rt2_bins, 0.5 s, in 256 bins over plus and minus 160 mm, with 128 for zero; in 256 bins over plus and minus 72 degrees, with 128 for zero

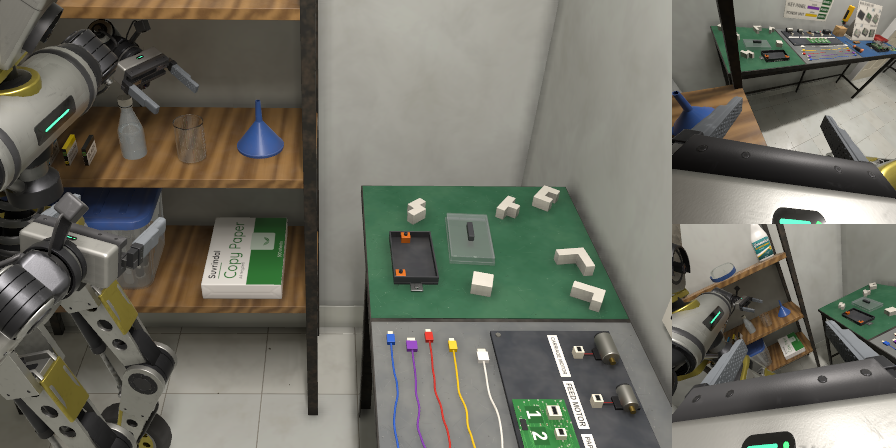R 319 -227 342, 4 98 -17, 99 -6 -12, 110. L 145 372 204, 84 -34 -42, -38 -93 0, 110. Base. Camera 733 -893 880, -14 79 -60, 98 19 1

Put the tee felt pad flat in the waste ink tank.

0 128 128 128 128 128 128 0 128 128 128 128 128 128 0 150 125 98
